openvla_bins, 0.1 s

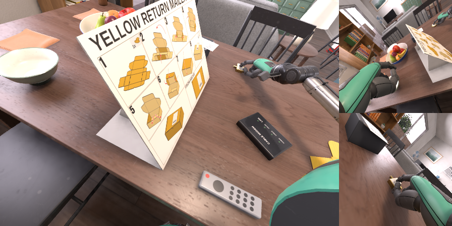R 341 -153 670, -13 30 94, -15 -95 28, 0, tips 32 78 95, 25 111 121, 6 40 64, -10 38 59, -22 37 55. L -247 -90 96, -12 52 85, -24 81 -53, 0, tips 33 -78 95, 29 -110 122, 5 -40 64, -10 -38 58, -22 -38 54. Base. Head -26 33. Camera 1115, 15 -63 -77

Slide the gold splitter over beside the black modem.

124 135 121 127 123 123 0 128 128 128 128 127 129 128 128 128 128 128 128 128 128 128 128 128 128 128 128 128 0 128 128 128 128 128 128 128 128 128 128 128 128 128 128 128 128 128 128 128 128
